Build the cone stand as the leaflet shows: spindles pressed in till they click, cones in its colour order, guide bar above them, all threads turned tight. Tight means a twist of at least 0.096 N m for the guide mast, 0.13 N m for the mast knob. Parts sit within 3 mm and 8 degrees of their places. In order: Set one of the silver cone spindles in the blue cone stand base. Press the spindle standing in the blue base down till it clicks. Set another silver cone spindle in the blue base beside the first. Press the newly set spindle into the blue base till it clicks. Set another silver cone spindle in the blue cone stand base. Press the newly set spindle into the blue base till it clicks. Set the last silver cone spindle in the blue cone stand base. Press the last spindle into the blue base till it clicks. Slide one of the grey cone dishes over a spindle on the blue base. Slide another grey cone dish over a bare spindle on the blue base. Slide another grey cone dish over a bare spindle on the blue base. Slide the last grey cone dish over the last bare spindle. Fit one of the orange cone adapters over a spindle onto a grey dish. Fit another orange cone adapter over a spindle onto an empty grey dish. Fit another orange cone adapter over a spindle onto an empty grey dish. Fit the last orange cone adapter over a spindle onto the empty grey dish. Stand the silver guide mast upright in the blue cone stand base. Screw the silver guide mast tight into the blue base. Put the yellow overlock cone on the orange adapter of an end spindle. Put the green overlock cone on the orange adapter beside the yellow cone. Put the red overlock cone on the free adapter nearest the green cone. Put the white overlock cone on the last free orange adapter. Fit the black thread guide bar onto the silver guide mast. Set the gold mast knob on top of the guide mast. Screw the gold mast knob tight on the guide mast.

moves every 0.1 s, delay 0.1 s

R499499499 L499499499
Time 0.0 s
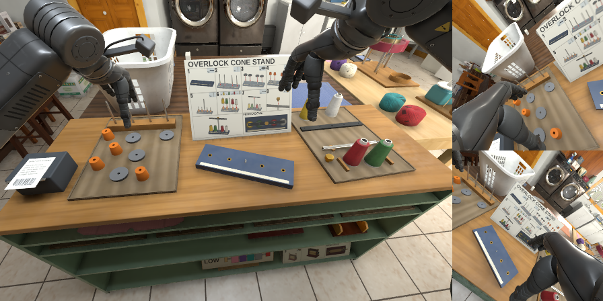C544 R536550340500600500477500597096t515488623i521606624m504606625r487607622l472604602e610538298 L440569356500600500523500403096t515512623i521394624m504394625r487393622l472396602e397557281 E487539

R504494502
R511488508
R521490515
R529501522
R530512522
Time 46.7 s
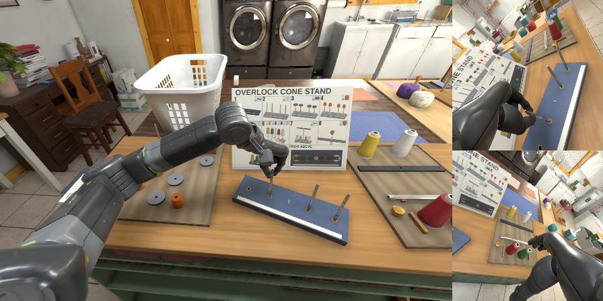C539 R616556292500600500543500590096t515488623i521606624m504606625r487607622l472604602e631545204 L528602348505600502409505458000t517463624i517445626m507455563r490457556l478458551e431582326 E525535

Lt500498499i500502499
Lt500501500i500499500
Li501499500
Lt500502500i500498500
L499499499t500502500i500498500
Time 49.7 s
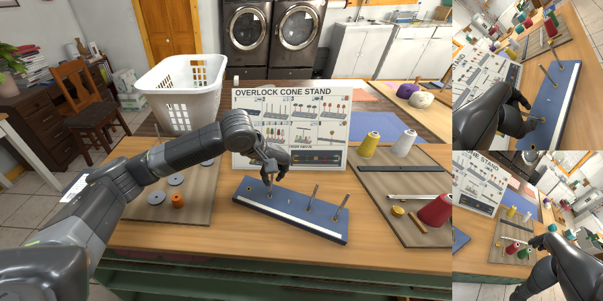C539 R616556292500600500543500590096t515488623i521606624m504606625r487607622l472604602e631545205 L529606345501600502409502458010t515471624i515436626m506457569r490460566l479461560e432584327 E525535

hold
R499499501
L497508499m500499508
L498492499499500501500e500492502
L497474501500499500500m500499509
L489462508501497499500m500500505
L479462513500494499500m500501499
L467472520500490499500
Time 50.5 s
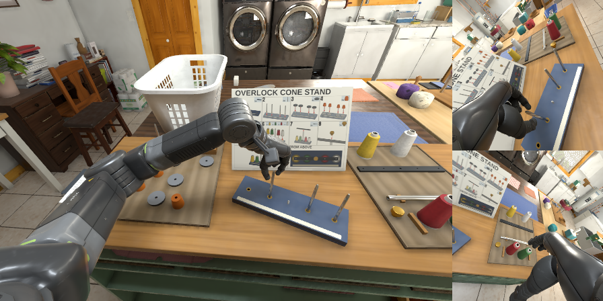C539 R616556292500600500543500590096t515488623i521606624m504606625r487607622l472604602e631545204 L526596346501600502411502455010t515471624i515436626m506456578r490460566l479461560e430577328 E525535

L460484526500488500500
L457490529500486500500m500500498
L457493529499485500500
L456494530499483500500
L456495529500483501500
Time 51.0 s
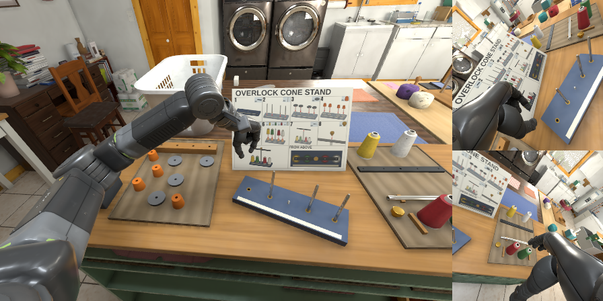C539 R616556292500600500543500590096t515488623i521606624m504606625r487607622l472604602e631545204 L506589360501600501424502435010t515471624i515436626m506456575r490460566l479461560e417574324 E525535

L457496529500483501500
L458497528500482500500e479492491
L458498528500482500500
L459497527500482500500
L460497527500482500500
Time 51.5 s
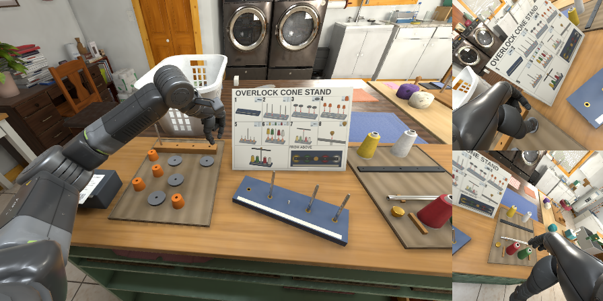C539 R616556292500600500543500590096t515488623i521606624m504606625r487607622l472604602e631545205 L483587376500600501448501415010t515471624i515436626m506456575r490460566l479461560e406570320 E525535

L461498526500482500500
L460499526500482501500
L459499527500482501500
L459499527500482500500
L458500528500482500500
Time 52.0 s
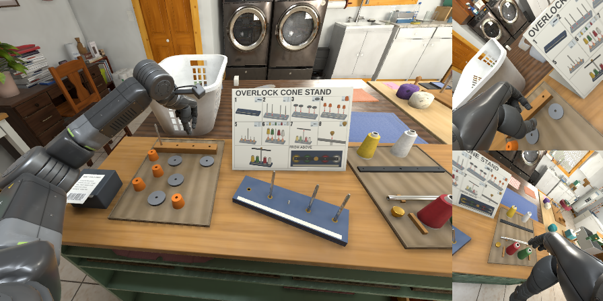C539 R616556292500600500543500590096t515488623i521606624m504606625r487607622l472604602e631545205 L463587390500600500478500402010t515471624i515436626m506456575r490460566l479461560e403569318 E525535

L457501528500483500500
L457501529501483500500e500494502
L458501529501484501500
L458502528501485501500
L460504527500487500500
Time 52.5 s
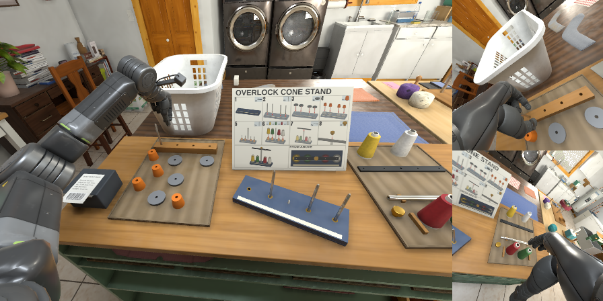C539 R616556292500600500543500590096t515488623i521606624m504606625r487607622l472604602e631545204 L440588405500600500509500400010t515471624i515436626m506456575r490460566l479461560e403566318 E525535

L463505525500489500500
L470507519501491500500
L479507514501494501500
L489505507501497501500
hold
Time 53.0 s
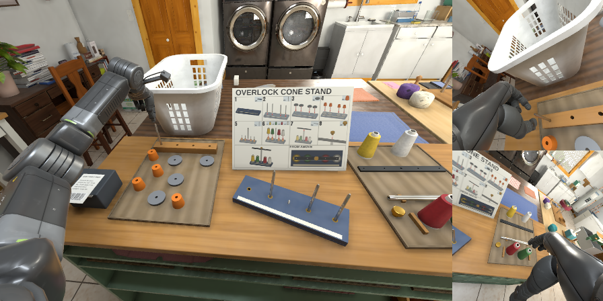C539 R616556292500600500543500590096t515488623i521606624m504606625r487607622l472604602e631545204 L424592416500600499525499403010t515471624i515436626m506456575r490460566l479461560e407566321 E525535

hold
hold
hold
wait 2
L501498498
hold
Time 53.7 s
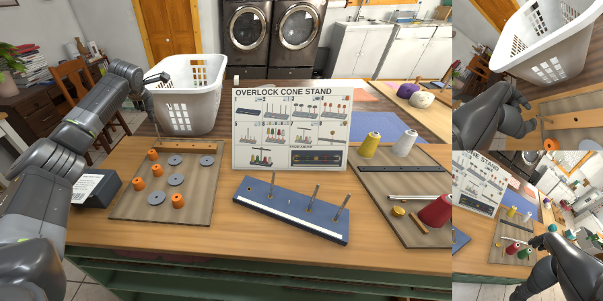C539 R616556292500600500543500590096t515488623i521606624m504606625r487607622l472604602e631545204 L424592416500600500525500403010t515471624i515436626m506456575r490460566l479461560e407566321 E525535

hold
L500499499
hold
L500503499
L500511499
L500517499
L500518499
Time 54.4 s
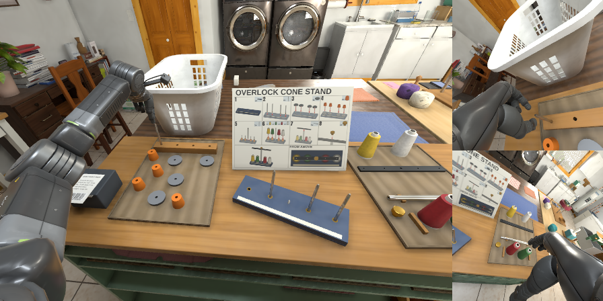C539 R616556292500600500543500590096t515488623i521606624m504606625r487607622l472604602e631545204 L425595416500600500525500403010t515471624i515436626m506456575r490460566l479461560e406568320 E525535

L500516499
L500512499
L500507499
L500502499
hold
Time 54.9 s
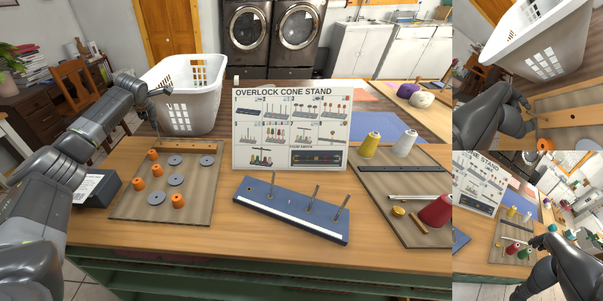C539 R616556292500600500543500590096t515488623i521606624m504606625r487607622l472604602e631545204 L425602416500600500525500403010t515471624i515436626m506456575r490460566l479461560e406570319 E525535

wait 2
Lt499495500i500506500
hold
Lt500495500i501507500
Lt500496500i501507500
Lt500496500i501507500
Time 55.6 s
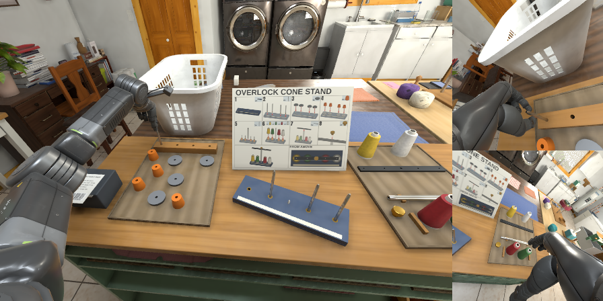C539 R616556292500600500543500590096t515488623i521606624m504606625r487607622l472604602e631545204 L425602416500600500525500403002t515466624i516442626m506456574r490460566l479461560e406570319 E525535

Lt500495500i501506499
Lt501496499i501506498m500500499l500500499
Lt501491497i501508497m500500497r500500497l500500498
L500493499t501489496i501508497l501500497
L501482499t501489496i501506497m500500497r500500497
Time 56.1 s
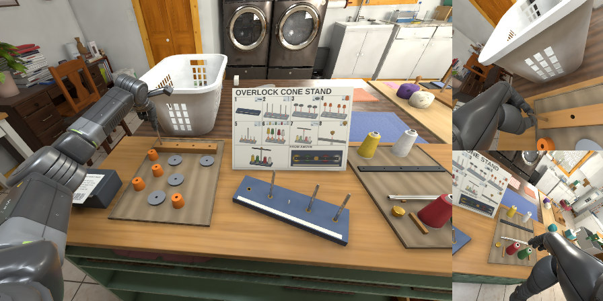C539 R616556292500600500543500590096t515488623i521606624m504606625r487607622l472604602e631545204 L425602416500600500525500403000t515466625i517449625m506456572r490460564l479461559e406570319 E525535

L504473496500501500500i501505498m500500497r500500497l501500497
L510471492500503500500m500500497r500500497e499488502
L520475485500506500500
L532481476500510500500m500500497r500500497l500500498
L542488470501514500500
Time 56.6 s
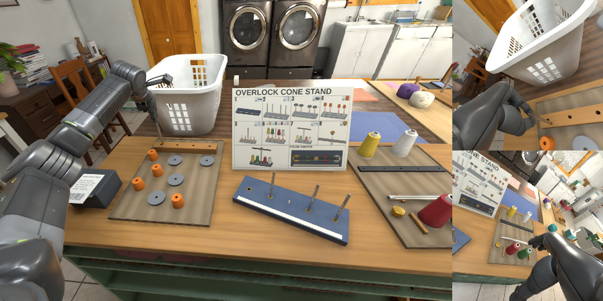C539 R616556292500600500543500590096t515488623i521606624m504606625r487607622l472604602e631545204 L431591412500600500519500402000t515466625i517449625m506456568r490460560l479461555e404566319 E525535

L545493468501516500500t502489497m500500497r500499497l500499498
L546495467500518500500
L545497468500519500500m500500497l500499499
L545498468500519499500
L543499469500519499500i501504498m500499498r499499499l500499499e499501499
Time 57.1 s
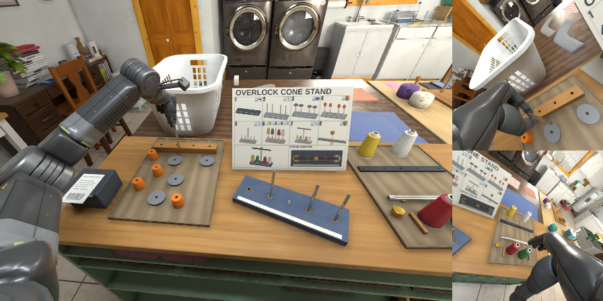C539 R616556292500600500543500590096t515488623i521606624m504606625r487607622l472604602e631545205 L454588397499600502489502401000t515466625i517449625m506456564r491459557l479460552e401569317 E525535

L542499470501520499500
L541499470501519499500
L541501470500519499500t502489497r500498499l500499499
L541501470500519499500
L542502470501520499500
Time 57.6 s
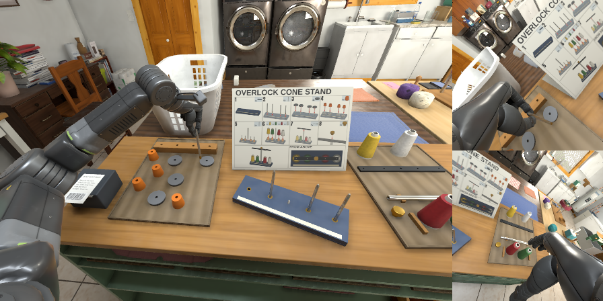C539 R616556292500600500543500590096t515488623i521606624m504606625r487607622l472604602e631545205 L476589381501600503456503410000t515466625i517449626m506455563r490458556l478458551e404571318 E525535

L543503470501519499500
L544504468500519499500
L544504468500518499500e518505509
L543505469500517499500
L542507470501514499500
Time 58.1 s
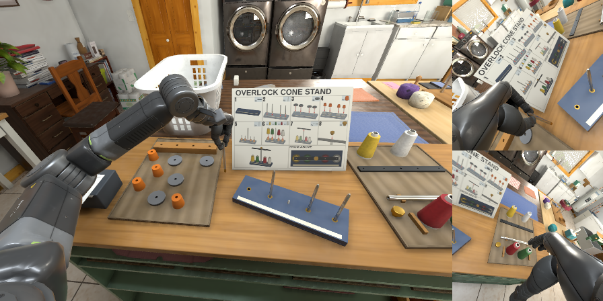C539 R616556292500600500543500590096t515488623i521606624m504606625r487607622l472604602e631545205 L498591366504600504429505430000t515466625i517449626m506455563r490457556l478458551e412574322 E525535

L536510474500512499500
L527511480500509499500
L515508488500505499500
L506504494
L500500498t503489497i500504498
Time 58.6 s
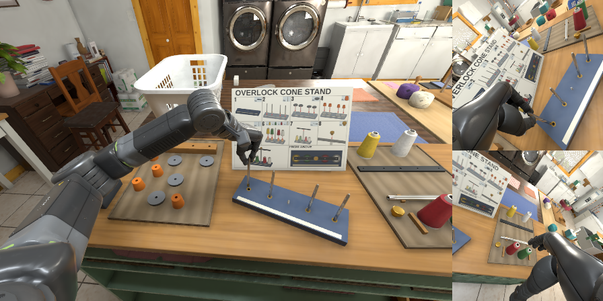C539 R616556292500600500543500590096t515488623i521606624m504606625r487607622l472604602e631545204 L513596356505600503418506443000t515466625i517449626m506455563r490457556l478458551e419578324 E525535

L499499499500500500500
hold
L499499499
L499501498
hold
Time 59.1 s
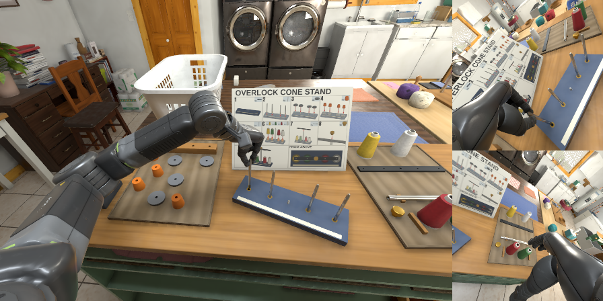C539 R616556292500600500543500590096t515488623i521606624m504606625r487607622l472604602e631545204 L513596355505600503418506443000t516467625i517449625m506455563r490457556l478458551e419578324 E525535

hold
L499499499
hold
hold
hold
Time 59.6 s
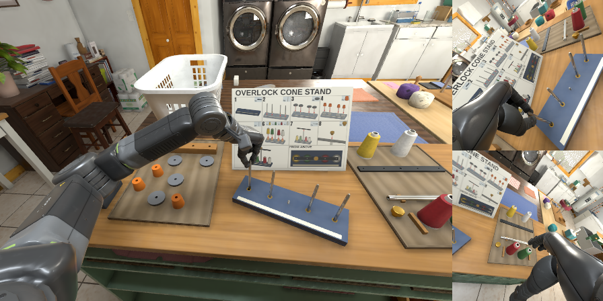C539 R616556292500600500543500590096t515488623i521606624m504606625r487607622l472604602e631545205 L513597355505600503418506443000t516467625i517449625m506455563r490457556l478458551e419579324 E525535

hold
L498499500
hold
hold
hold
L499500499
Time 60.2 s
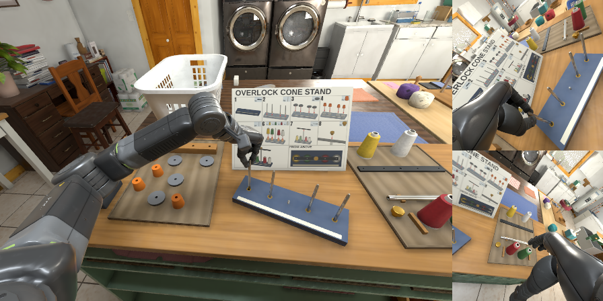C539 R616556292500600500543500590096t515488623i521606624m504606625r487607622l472604602e631545205 L513597355505600503418506443000t516467625i517449625m506455563r490457556l478458551e419579324 E525535

L498501500
L498502501500500501500t501488496
L499503501
L500504499
L499505499
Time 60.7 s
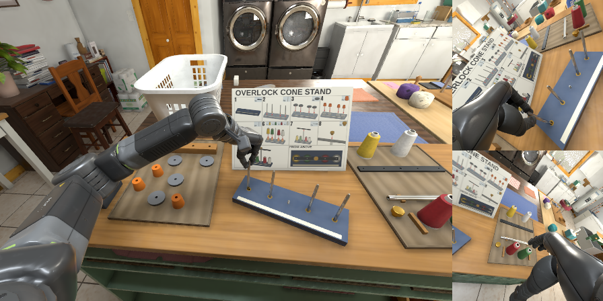C539 R616556292500600500543500590096t515488623i521606624m504606625r487607622l472604602e631545205 L513599355504600503418505443000t516466624i517449625m506455563r490457556l478458551e419579324 E525535

L499504499
L499504500
L499503499
hold
hold
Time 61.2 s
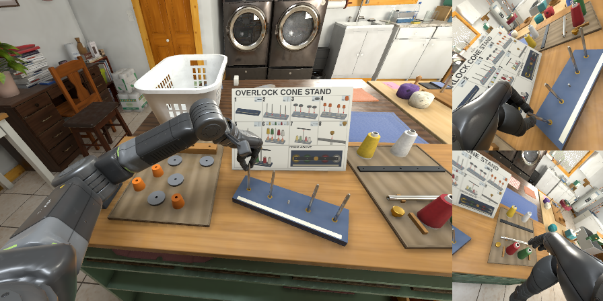C539 R616556292500600500543500590096t515488623i521606624m504606625r487607622l472604602e631545205 L513601355504600503418505443000t516466624i517449625m506455563r490457556l478458551e418580323 E525535

hold
Lt500494499i500502500
L499499500t500501500i500499500
hold
Lt500502500i500499500
Lt500502500
Lt500503500i499498501
